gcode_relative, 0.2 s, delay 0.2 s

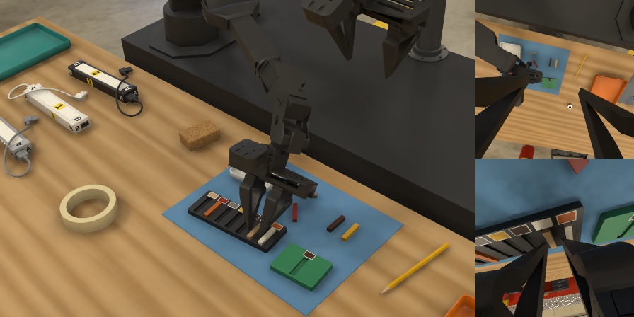R 421 79 25, 57 7 -82, -12 99 1, 19. L 291 189 313, -1 -3 -100, 5 100 -3, 66. Camera 952 643 790, -52 -58 -63, -70 71 -7

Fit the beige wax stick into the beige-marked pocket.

T1 G91 G1 X0.0 Y0.0 Z0.0 A0.0 B0.0 C0.0 S16.4
